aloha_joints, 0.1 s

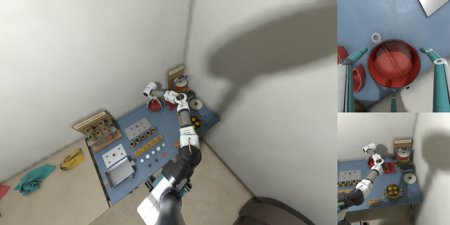R joints 85 48 -104 64 94 -72 3, 658 -480 40, 0 0 -100, 98 21 0, 175, tips 0 -94 200, 81 47 200, -81 47 200. Torso joints 394. Base. Head -46 59. Camera 40 -59 1104, 35 -37 -86, -72 -69 0
[1.479, 0.844, -1.809, 1.115, 1.640, -1.249, 0.057, 1.00, 0.000, -0.094, 0.200, 0.081, 0.047, 0.200, -0.081, 0.047, 0.200, 0.394, 0.000, 0.000, 0.000, -0.809, 1.029]

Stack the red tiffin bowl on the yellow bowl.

[1.478, 0.844, -1.809, 1.116, 1.639, -1.249, 0.058, 0.91, 0.000, -0.086, 0.200, 0.074, 0.043, 0.200, -0.074, 0.043, 0.200, 0.394, 0.000, 0.000, 0.000, -0.809, 1.029]
